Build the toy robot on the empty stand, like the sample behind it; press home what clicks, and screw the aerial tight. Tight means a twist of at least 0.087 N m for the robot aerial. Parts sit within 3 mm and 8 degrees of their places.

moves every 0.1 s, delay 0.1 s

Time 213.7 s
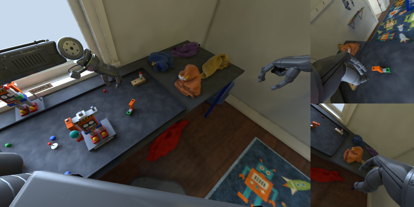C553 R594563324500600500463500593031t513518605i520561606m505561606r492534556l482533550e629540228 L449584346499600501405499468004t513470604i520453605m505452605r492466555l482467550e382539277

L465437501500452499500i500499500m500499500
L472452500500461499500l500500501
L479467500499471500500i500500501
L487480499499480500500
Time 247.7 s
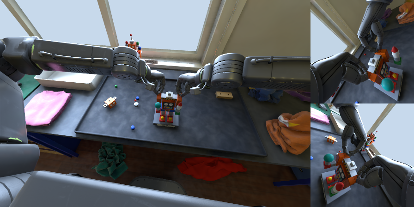C552 R523582332489599503454493589006t513530604i520548605m505549605r492534555l482533550e605527278 L500582335511599500433507426006t512470605i520452605m505452605r492466556l482467550e405530309

Lm500500501
hold
hold
hold
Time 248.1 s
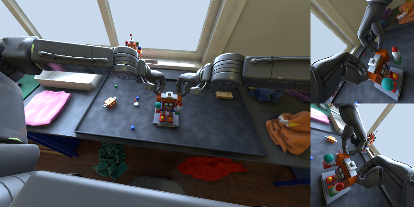C552 R523582332489599502454493589006t513530604i520548605m505548605r492534555l482533550e605527278 L500582336511599500433507426006t513470605i520451605m505452606r492466556l482467550e405530309

Rt499500501
R501503500 L500503499i500500501
R501504500 L500504499
Rm499500501
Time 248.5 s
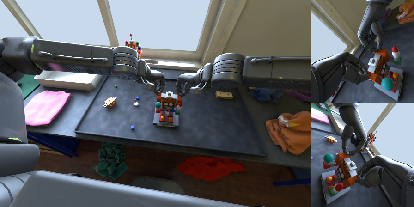C552 R523582333489599502454493589005t513530605i520548605m505548605r492534555l482533550e605527278 L500582336511599500433507426006t513470605i520451606m505452606r492466556l482467550e405530309

R500505500t499499500 L499505500
R500506500
Li500501500m501500500
Rm500501501
Rt500499500
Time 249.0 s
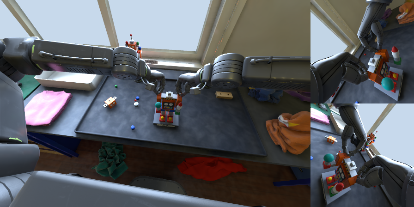C552 R523583333489599503454493589006t512530605i520548605m505548605r492534555l482533550e605527278 L500582336511599500433507426006t513470604i520451606m506451605r492466556l482467550e405531309

L500505500t499501500i500501499
Rm501501501
R501505500 Lm499500500
Rm501502501 Li500501499
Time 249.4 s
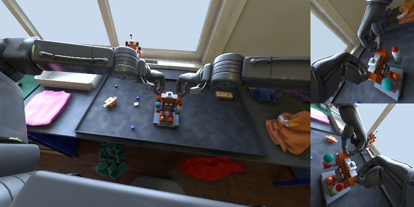C552 R523583333489599503454493589006t513530605i520548605m505548605r492534555l482533550e605527278 L500583336511599500433507426006t513470604i520451605m506452605r492466556l482467550e405531309

R501506500 L499506500
R501508500t499500500 L499507500
R501509501 L499508501i499501500
R501510501 L499510501t500497499m500501500l500500499
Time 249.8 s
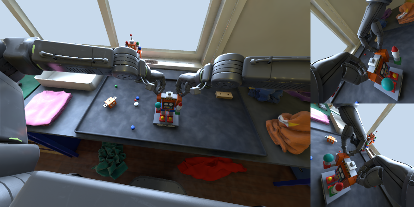C552 R523583333489599503454492589006t513531604i520549605m506549605r492534555l482533550e605527278 L500583336511599500433507426006t513470604i521451605m505451605r492466556l482467550e405531310

L499511502t501491497i499503499m500504498r500500498l500500498
R500511502 L499512502t502486495i499506498m500507497
R500512502t498498500 Lt502486495r500500497l501500498
Ri500499500 Lt502485494i498508497m499509496l501500498
